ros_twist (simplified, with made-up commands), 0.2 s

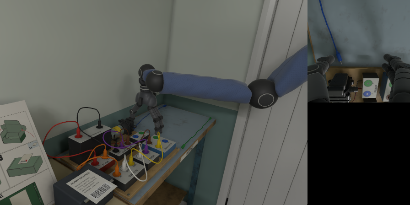R 899 -359 857, -3 1 -100, -91 42 3, 140, tips 0 -82 176, 15 81 178, -15 81 178. Base. Camera 742 553 1304, 13 -94 -33, -98 -16 8

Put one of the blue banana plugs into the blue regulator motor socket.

twist: {linear: {x: 0.000, y: 0.000, z: 0.000}, angular: {x: 0.00, y: 0.00, z: 0.00}}
gripper: {position: 0.140}
thumb: {thumb_x: 0.000, thumb_y: 0.000, thumb_z: 0.000}
index: {index_x: 0.000, index_y: 0.000, index_z: 0.000}
middle: {middle_x: 0.000, middle_y: 0.000, middle_z: 0.000}
cmd_vel: {linear: {x: 0.000, y: 0.000}, angular: {z: 0.00}}
